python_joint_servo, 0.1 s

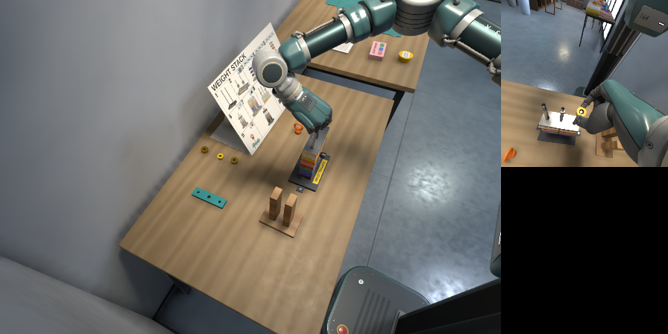R joints 99 27 -115 77 122 -108 -119, 484 -164 286, -3 -34 -94, -99 13 -1, 8, tips 15 30 124, 15 61 125, 6 45 63, -10 43 56, -21 40 53. Torso joints 765. Base. Camera 338 380 868, 32 -47 -82, -86 -52 -4
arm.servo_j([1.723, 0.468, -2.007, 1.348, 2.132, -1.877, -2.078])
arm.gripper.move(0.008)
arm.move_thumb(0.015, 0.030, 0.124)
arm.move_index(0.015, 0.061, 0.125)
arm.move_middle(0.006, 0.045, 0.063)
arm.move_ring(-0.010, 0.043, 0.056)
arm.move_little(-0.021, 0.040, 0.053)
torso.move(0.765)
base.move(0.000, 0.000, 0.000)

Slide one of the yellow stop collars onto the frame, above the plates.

arm.servo_j([1.708, 0.465, -2.008, 1.343, 2.123, -1.868, -2.081])
arm.gripper.move(0.000)
arm.move_thumb(0.016, 0.040, 0.121)
arm.move_index(0.018, 0.051, 0.122)
arm.move_ring(-0.011, 0.042, 0.056)
arm.move_little(-0.021, 0.041, 0.053)
